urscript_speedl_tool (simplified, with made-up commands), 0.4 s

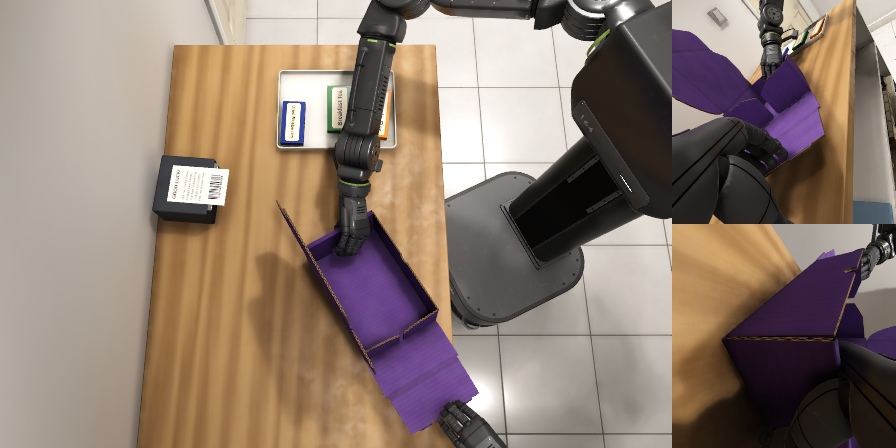R 10 1036 246, -47 82 -34, 44 -11 -89, 23, tips 13 21 104, 18 56 105, 3 57 105, -10 58 102, -23 60 92. L 230 966 -100, -9 99 13, 61 16 -78, 69, tips 12 2 104, 18 -80 106, 3 -80 105, -10 -81 102, -23 -81 90. Base. Camera 1056, 0 96 26, 100 0 0

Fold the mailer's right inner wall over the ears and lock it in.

right: speedl(in_tool([0.000, 0.000, 0.000, 0.00, 0.00, 0.00]), a=5)
right: rq_move(170)
right: set_thumb([0.000, 0.000, 0.000])
right: set_index([0.003, 0.003, -0.001])
right: set_middle([0.000, 0.000, 0.000])
right: set_ring([0.000, 0.000, 0.000])
right: set_little([0.000, 0.000, 0.000])
left: speedl(in_tool([0.001, -0.001, 0.009, 0.00, 0.00, 0.00]), a=5)
left: rq_move(38)
left: set_thumb([0.000, 0.000, 0.000])
left: set_index([0.000, 0.000, 0.000])
left: set_middle([0.002, -0.001, 0.000])
left: set_ring([0.000, 0.000, 0.000])
left: set_little([0.000, 0.000, 0.000])
set_base([0.000, 0.000, 0.000])
